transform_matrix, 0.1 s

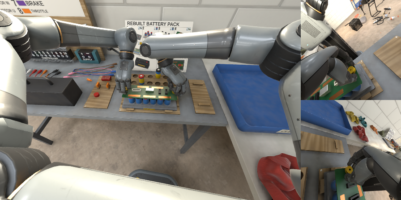R 509 -46 106, -1 0 -100, -55 -84 0, 25, tips 17 26 124, 25 67 125, 6 68 124, -13 40 67. L 487 198 104, -1 0 -100, 100 5 -1, 25, tips 17 -26 123, 25 -67 125, 6 -68 125, -13 -40 66. Base. Head 9 52. Camera 125 12 496, 61 10 -78, 16 -99 0
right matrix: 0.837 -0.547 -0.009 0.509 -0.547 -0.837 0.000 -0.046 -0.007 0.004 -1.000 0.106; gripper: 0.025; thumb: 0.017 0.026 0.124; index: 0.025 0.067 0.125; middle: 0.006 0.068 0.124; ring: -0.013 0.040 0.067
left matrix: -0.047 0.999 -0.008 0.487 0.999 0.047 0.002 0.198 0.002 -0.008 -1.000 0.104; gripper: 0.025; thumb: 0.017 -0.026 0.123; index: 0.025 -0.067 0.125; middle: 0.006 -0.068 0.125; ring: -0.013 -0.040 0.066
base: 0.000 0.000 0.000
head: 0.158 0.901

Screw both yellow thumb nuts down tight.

right matrix: 0.837 -0.547 -0.008 0.510 -0.547 -0.837 0.000 -0.046 -0.007 0.004 -1.000 0.106; gripper: 0.017; thumb: 0.017 0.031 0.124; index: 0.026 0.065 0.125; middle: 0.006 0.063 0.124; ring: -0.013 0.040 0.066
left matrix: -0.046 0.999 -0.008 0.486 0.999 0.046 0.002 0.197 0.002 -0.008 -1.000 0.104; gripper: 0.017; thumb: 0.017 -0.029 0.123; index: 0.025 -0.062 0.125; middle: 0.006 -0.063 0.125; ring: -0.013 -0.041 0.066
